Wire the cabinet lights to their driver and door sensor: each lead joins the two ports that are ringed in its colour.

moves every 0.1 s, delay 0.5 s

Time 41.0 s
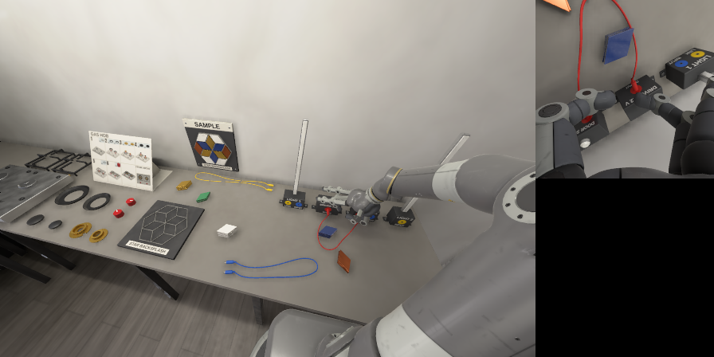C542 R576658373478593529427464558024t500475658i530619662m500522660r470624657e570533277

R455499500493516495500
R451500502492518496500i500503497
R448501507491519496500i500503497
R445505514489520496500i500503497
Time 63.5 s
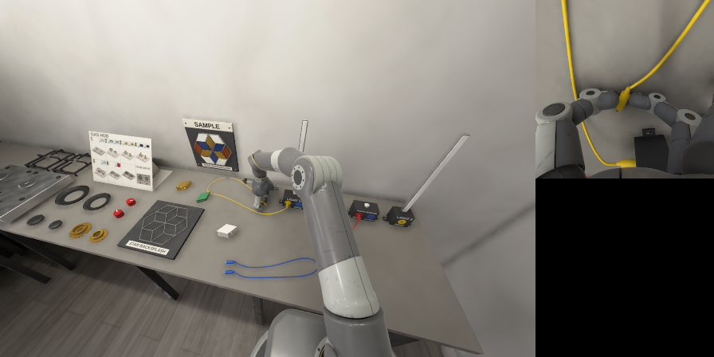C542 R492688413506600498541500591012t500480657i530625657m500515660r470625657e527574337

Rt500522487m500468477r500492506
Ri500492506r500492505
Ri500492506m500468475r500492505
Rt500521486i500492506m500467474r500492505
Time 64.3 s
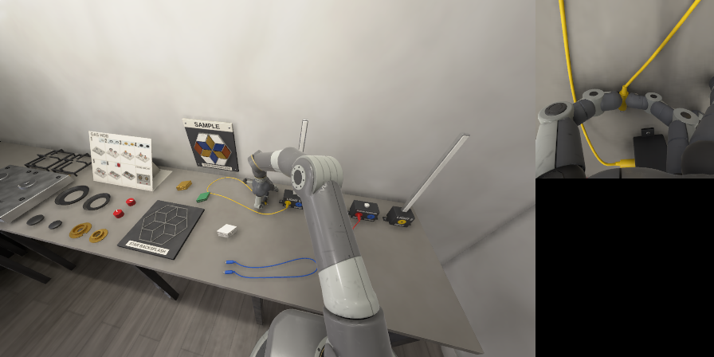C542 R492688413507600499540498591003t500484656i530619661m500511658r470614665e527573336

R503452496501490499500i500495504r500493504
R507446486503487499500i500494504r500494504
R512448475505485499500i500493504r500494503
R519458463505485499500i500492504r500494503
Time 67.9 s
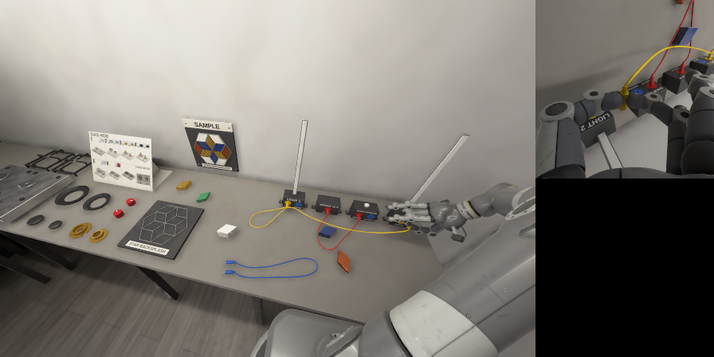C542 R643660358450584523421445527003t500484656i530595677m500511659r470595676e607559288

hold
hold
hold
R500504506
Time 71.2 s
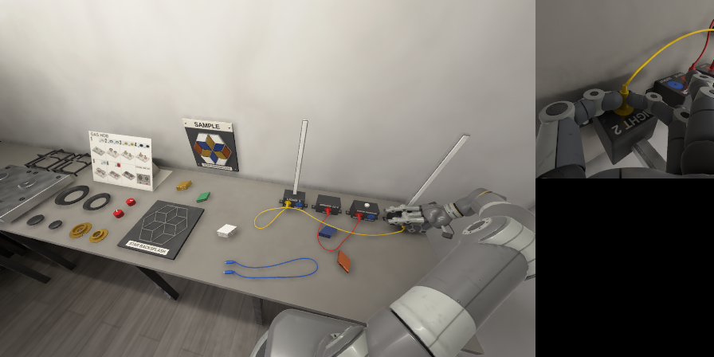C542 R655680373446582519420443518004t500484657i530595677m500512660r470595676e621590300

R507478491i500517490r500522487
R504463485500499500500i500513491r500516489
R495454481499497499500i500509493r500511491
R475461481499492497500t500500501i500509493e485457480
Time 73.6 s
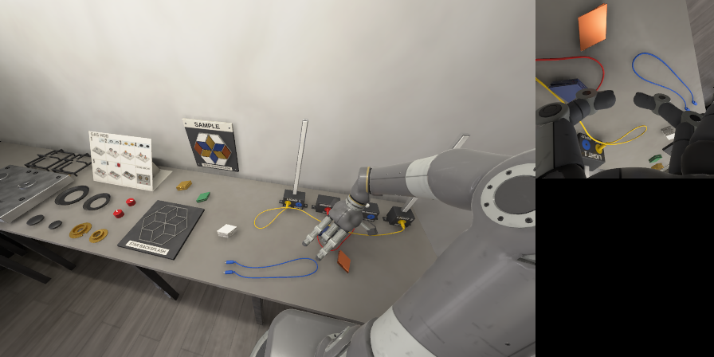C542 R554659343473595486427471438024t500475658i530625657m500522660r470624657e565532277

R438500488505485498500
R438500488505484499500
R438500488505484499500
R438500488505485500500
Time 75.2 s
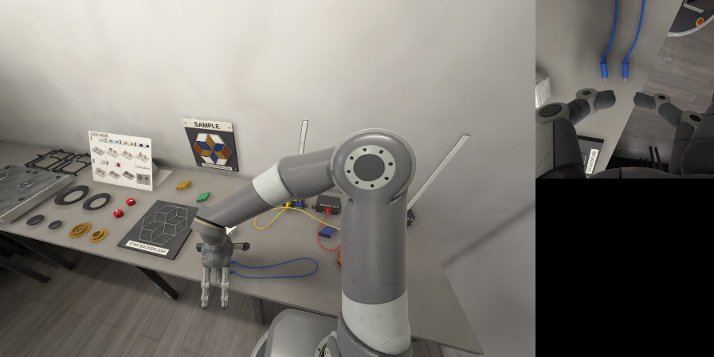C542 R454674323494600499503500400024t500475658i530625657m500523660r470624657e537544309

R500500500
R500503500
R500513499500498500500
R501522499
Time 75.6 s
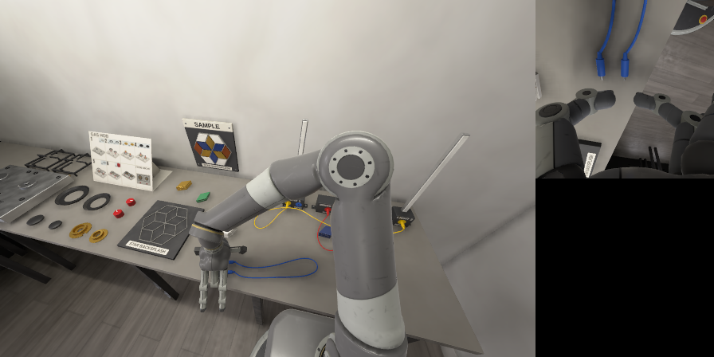C542 R453677323493600499503500400024t500475658i530625657m500523660r470624657e533546312

R501523499500499500500
R503519500
R511510500
R519503501
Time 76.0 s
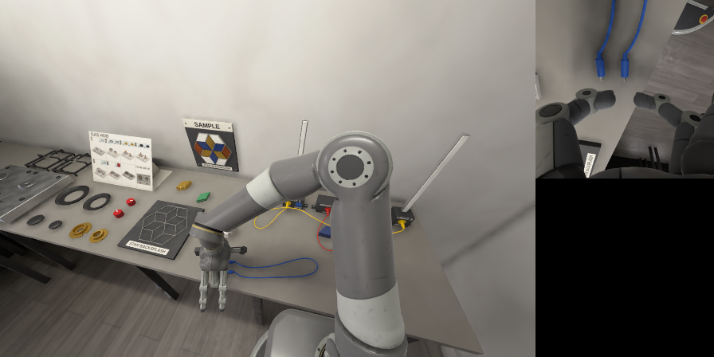C542 R452679323493600500503500400024t500475658i530625657m500523660r470624657e533546312

R522501501
R518501500
R507502500
R499504500
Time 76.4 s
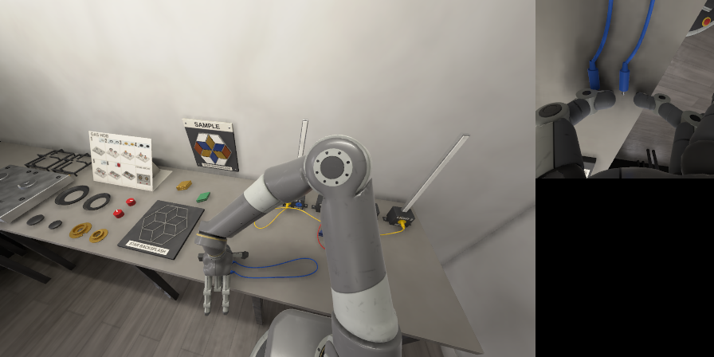C542 R454688323493600499505500400024t500475658i530625657m500523660r470624657e530550317

hold
hold
hold
hold
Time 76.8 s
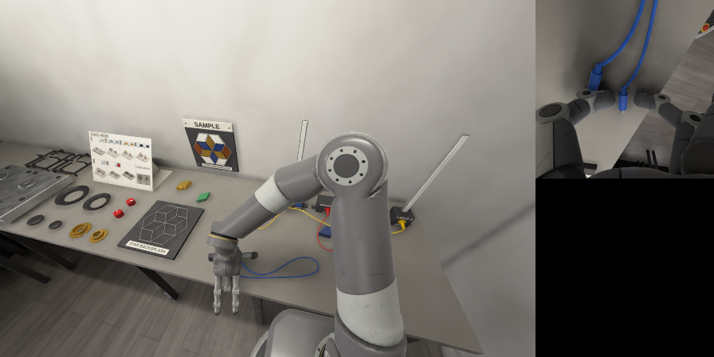C542 R462688323493600500505500400024t500475658i530625657m500523660r470624657e534548315

Rt500504501m500496501
hold
Rm500496501
Rt500503501m500496501
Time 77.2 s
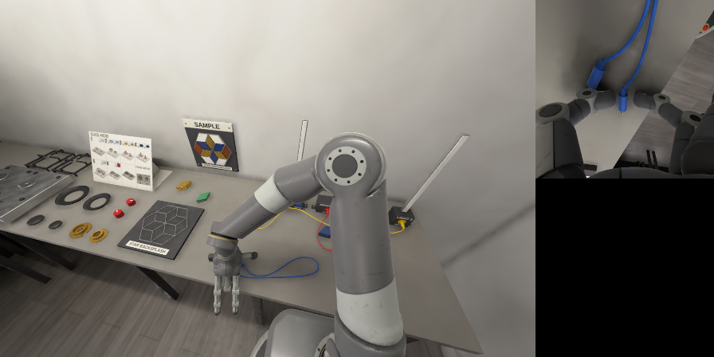C542 R461689323493600500505500400023t500476657i530625657m500522659r470624657e534548315

Rt500503501m500496501
Rm500496501
Rt500503500m500496500
Rt500503500m500495500
Rt500503498i500499501m500493496r500499501
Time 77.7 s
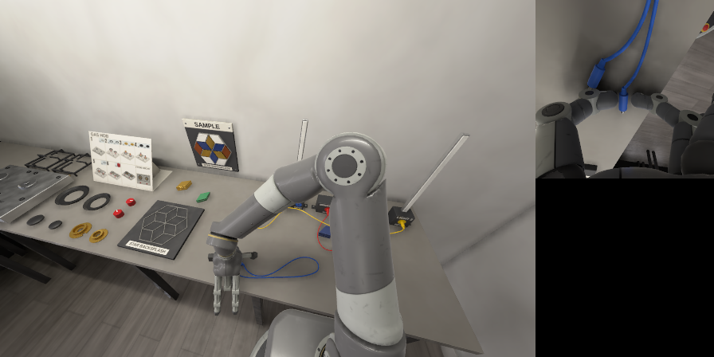C542 R461689323493600500505500400016t500479657i530625657m500518659r470624657e534548315

Rt500512493i500494505m500479487r500494505
Rt500520487i500493506m500469476r500493506
Rt500521486i500492506m500467474r500492506
Rt500522486i500492506m500467475r500492506
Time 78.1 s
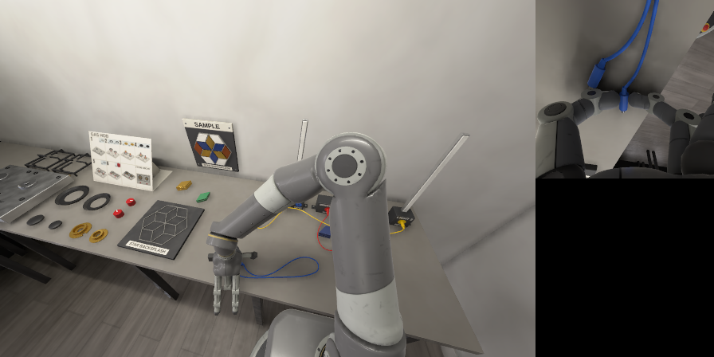C542 R461689323493600500505500400009t500481658i530625657m500514660r470624657e534548315

Ri500492506r500492506
Ri500492505r500492505
Ri500492505r500492505
Ri500492505m500466474r500492505
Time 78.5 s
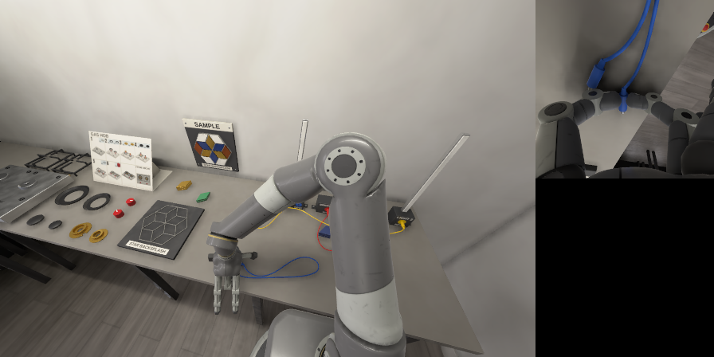C542 R461689323493600499505500400004t500483656i530620660m500511658r470620661e534549315

R500494499i500492505r500492505
R500483499i500492505r500492505
R501467501498506500500i500492504r500493503
R503453504495517500500
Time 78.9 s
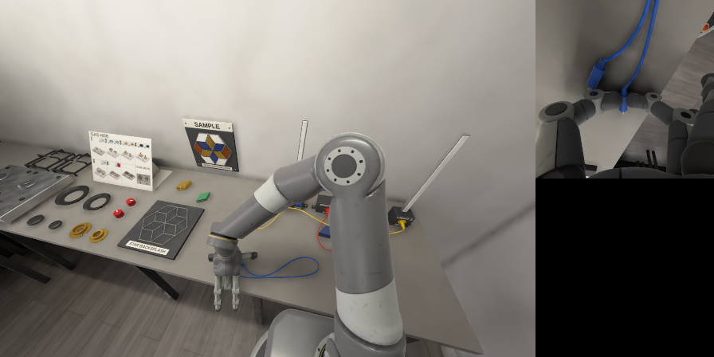C542 R461689323493600499505500400004t500484656i530611667m500511658r470611668e534549315

R511447510492524501500e525479467
R521448519491527502500i500497501m500466473r500498501e520476457
R532460529490528503500e519482465
R541476538490528504500e523493483
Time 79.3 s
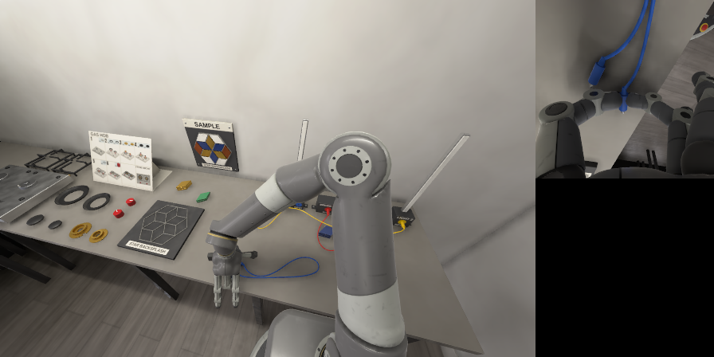C542 R461685323493600499505500400003t500484656i530601673m500511659r470601674e536547313

R547489544491528504500e527501496
R550497544492528505500e529505502
R550500542493528506500
R550501542494528507500
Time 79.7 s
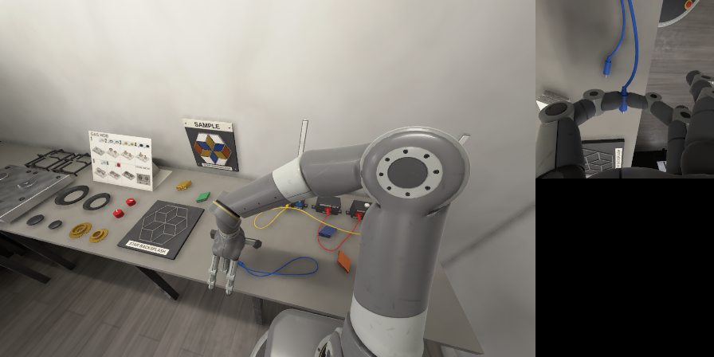C542 R466663327490599492473490404003t500484656i530596676m500511659r470596675e545537298

R550501543495528507500
R549501542495528508500
R549501541496528508500
R549502541498528508500
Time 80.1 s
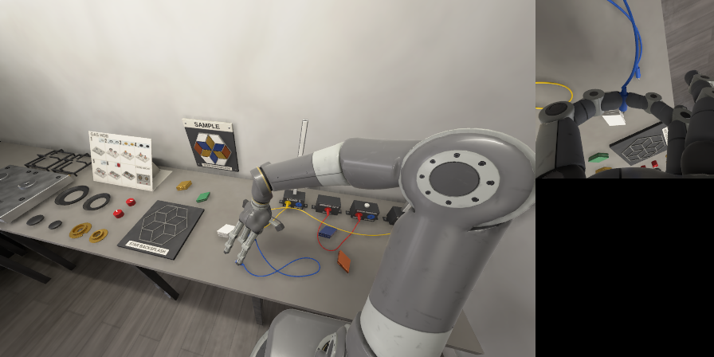C542 R485657345478597486437475427003t500484656i530594676m500511659r470595676e557536294

R546509540499527509500
R543519539500527509500
R535532535501525508500
R524543528502521506500
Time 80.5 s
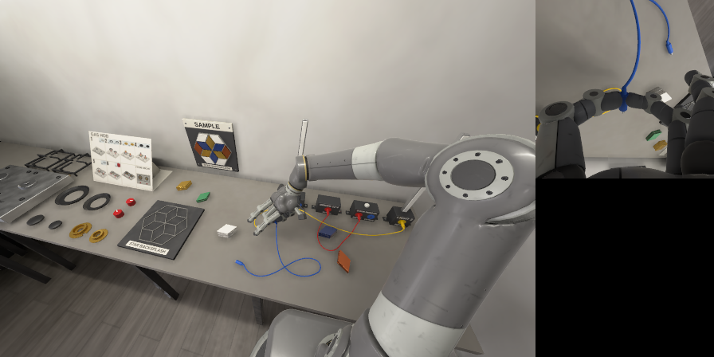C542 R507657364461592490416461463003t500484656i530594676m500511659r470595676e570541296

R513543520502513504500
R505535512501505501500
R500522505t500523485m500465472
R497509501
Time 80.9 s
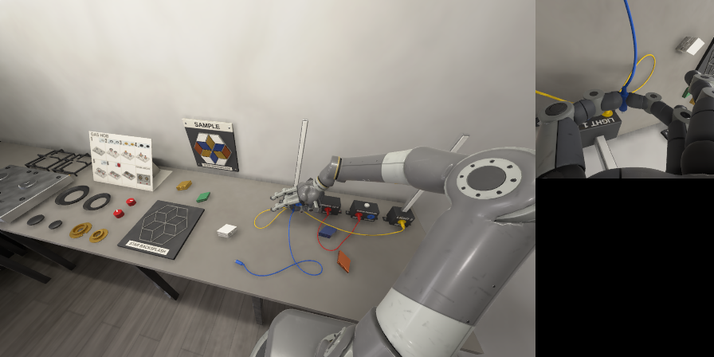C542 R527661382448585507415448501003t500484656i530594676m500511659r470595676e584548298

R499501500
hold
hold
R500500503
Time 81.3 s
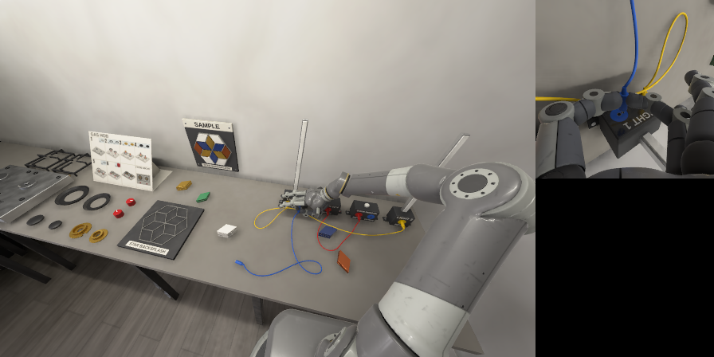C542 R535679392445582518420442518003t500484656i530594676m500511659r470595676e593559306

R501499506
R501499507
R500500506
R501500506
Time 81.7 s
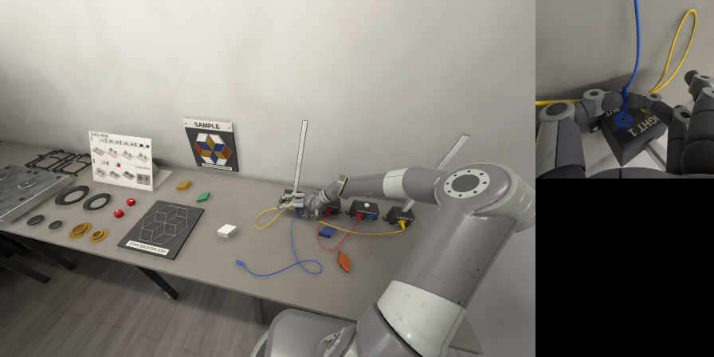C542 R534681393446582519420443518003t500485656i530594676m500512659r470595676e594561307

R502500507
R502501508
R502501509
R503500512
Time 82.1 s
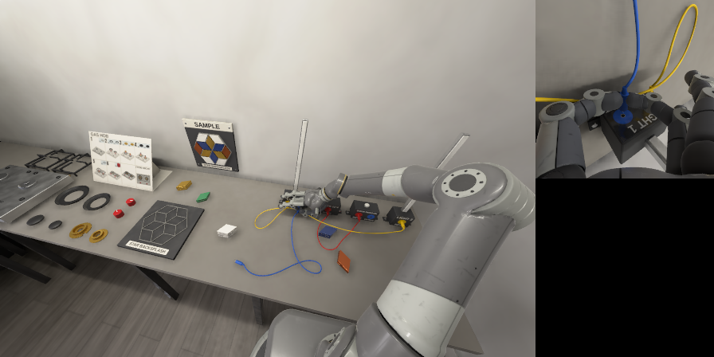C542 R535681395446582519420443518003t500485656i530594676m500512659r470595676e593561308

R504499513
R504499512
hold
hold
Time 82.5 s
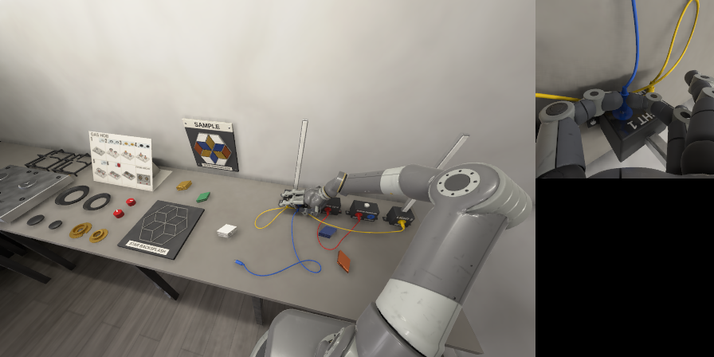C542 R535681397445582519420443518003t500485656i530594676m500511659r470596676e593563310

R501500503
R499499499
R499499498
hold
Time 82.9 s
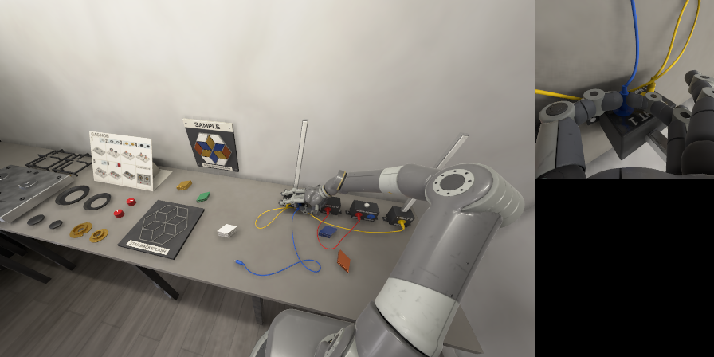C542 R536681400445582518420442518003t500485657i530594676m500511659r470597675e593564312

hold
Rt500521486i500503499m500467474r500501499
R500499500t500510494i500514493m500483488r500510494
R500499499t500496499i500520489m500503498r500524485
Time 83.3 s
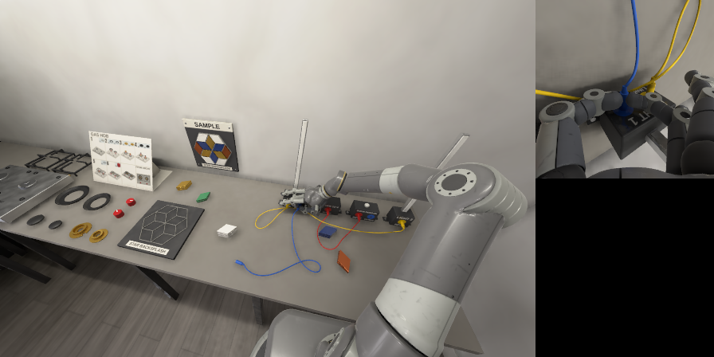C542 R536681399446582519420443518003t500485657i530594676m500511660r470597675e593563310

R500499499t500491501i500521487m500511500r500521487
R501498498t500490501i500517488m500513501r500515490
R502497498t500491502i500512490m500511502r500509493
R505490495t500496501i500507494m500504501r500506495
R507480491t500499500
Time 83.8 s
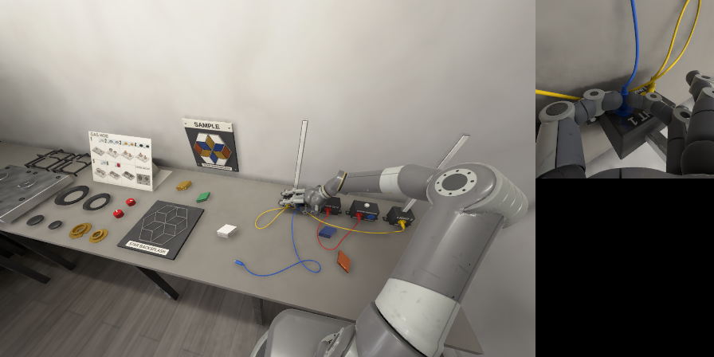C542 R535681399446582519420443518003t500485657i530598675m500511660r470599674e593563310

R505466486500499500500m500499500
R499457480500496499500t500501500
R483461472499488495500r500502498e473469478
R468472466498479491500
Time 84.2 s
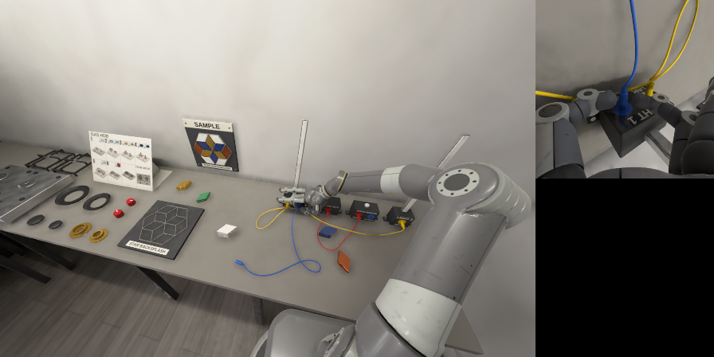C542 R536680398446582519420443518023t500476658i530621660m500522660r470621660e593562310

R457486464499476489500
R454495462500475488500r500503497
R453499461501475489500
R453500461502475489500
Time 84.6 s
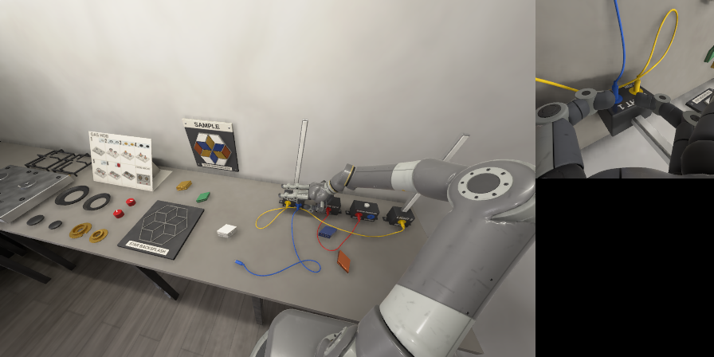C542 R538666392446582518419443516025t500475658i530625657m500523660r470623659e591553300

R453500461503475489500
R453500461504475490500
R453500461505476491500
R453501461506476492500
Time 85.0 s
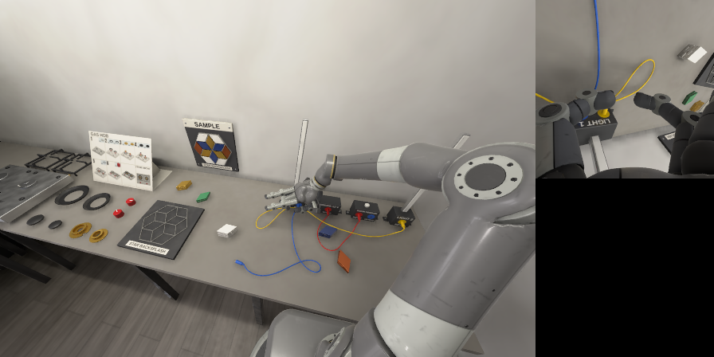C542 R521658376457590501411457486024t500475658i530625657m500523660r470622659e575542295

R454507461507476492500
R457515463508476493500
R462525468508477494500
R469532473507479495500e480509524
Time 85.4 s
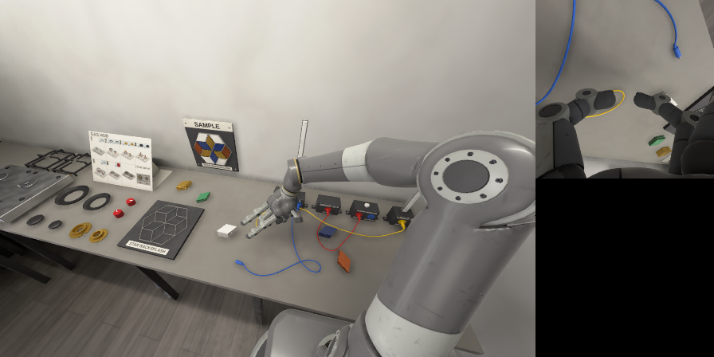C542 R501659358474596493417474451024t500475658i530625657m500523660r470622659e561537293

R477532481505486497500
R485527487
R493516493501499501500
R499505498
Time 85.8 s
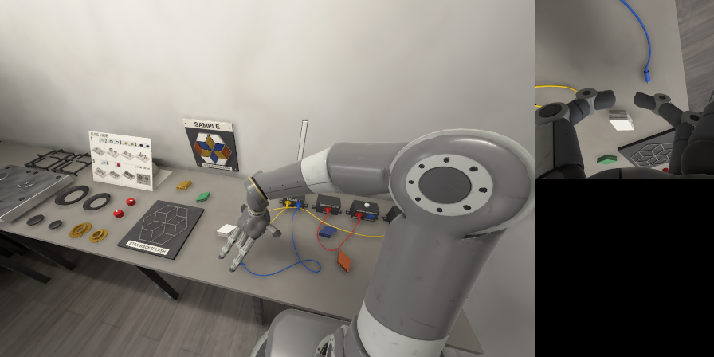C542 R481662341489599497439491421024t500475658i530625657m500523660r470622659e548534291

hold
hold
R500506501500498500500
R500514501500496500500
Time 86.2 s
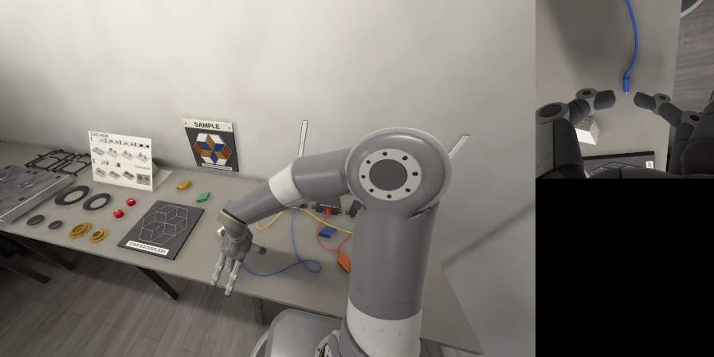C542 R470676332495600503457500410024t500475658i530625657m500523660r470622659e539538301

R500519501500496500500
R500521501500497500500
R500518500500498500500
R500513500
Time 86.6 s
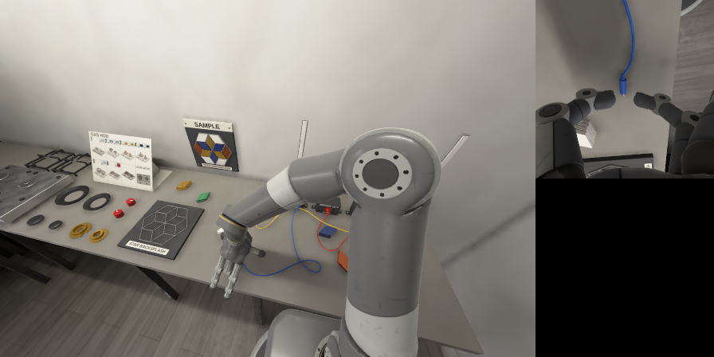C542 R470677331494600503457500410024t500475658i530625657m500523660r470622659e539539301

R500507499
hold
R500502500
Rm500501501
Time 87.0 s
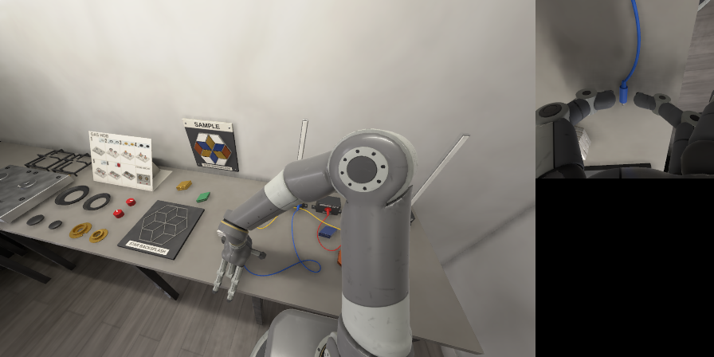C542 R470685332494600503462500407024t500475658i530625657m500523660r470622659e536543307

Rt500503501m500497501r500502498
Rt500504501m500496501
hold
Rt500503501m500496501
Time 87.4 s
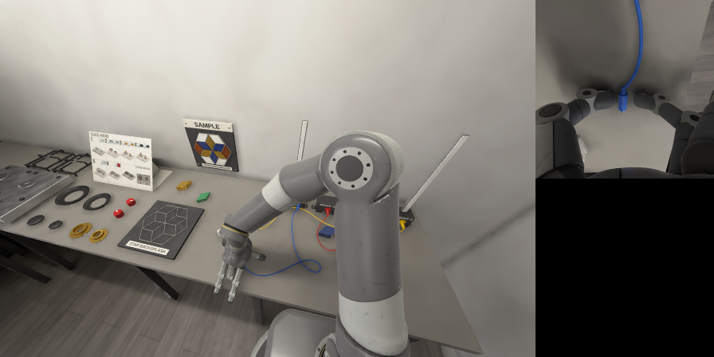C542 R470689332494600503463500407023t500476657i530625657m500522659r470622659e534544310

Rt500503501m500496501
Rm500496501
Rt500503500m500496500
Rt500503500m500496500
Rt500500501m500499500
Rt500507496i500497503m500487493r500502498
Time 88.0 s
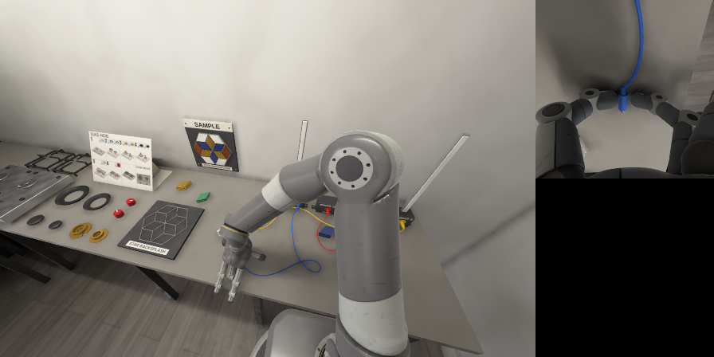C542 R470689332494600503463500407015t500479657i530625657m500518659r470621660e534544309

Rt500515491i500494506m500475483r500498501
Rt500522485i500493506m500466473r500495504
Ri500492506m500468475r500493505
Rt500522486i500492506m500467475r500495504
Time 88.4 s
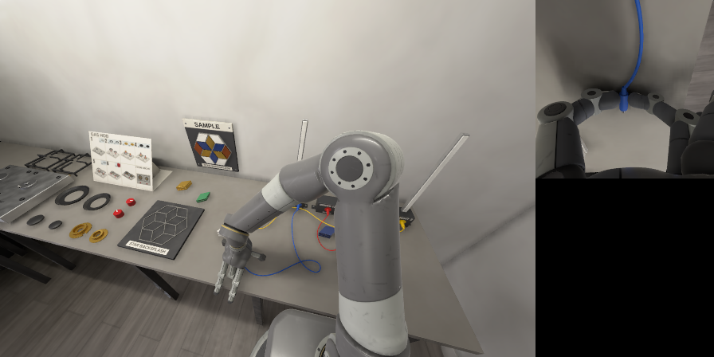C542 R470689332494600503463500407009t500482657i530625657m500514659r470621660e534544309

Ri500492506r500497502
Rt500521487i500492505r500499501
Ri500492505
R500499500i500492505r500498501
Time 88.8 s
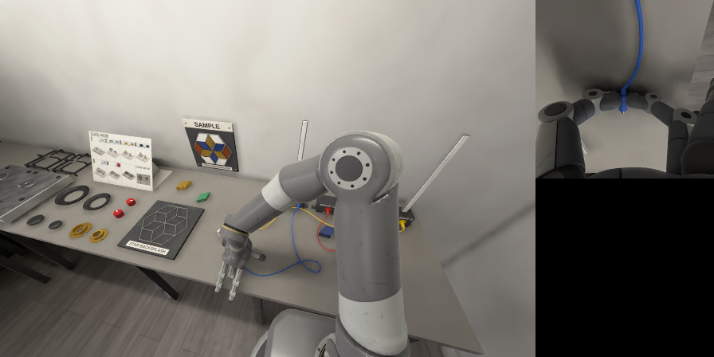C542 R470689332494600503463500407004t500484656i530620661m500511658r470616664e534544310

R500490500i500492505
R501477500
R503462501498505501500i500496502m500466473r500496502
R505452503496510502500
